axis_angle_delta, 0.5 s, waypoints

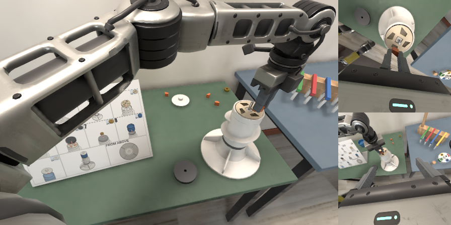R 420 -292 491, 59 49 -64, 64 -77 0, 110. L 521 -66 275, 0 0 -100, 81 -58 0, 17. Base. Head 23 45. Camera 115 32 581, 65 28 -71, 40 -92 0

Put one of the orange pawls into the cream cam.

right position: 0.0 0.0 0.0
left position: -0.1 0.2 -1.8; rotation: 0.00 0.00 -1.00 1.0; gripper: 1.4
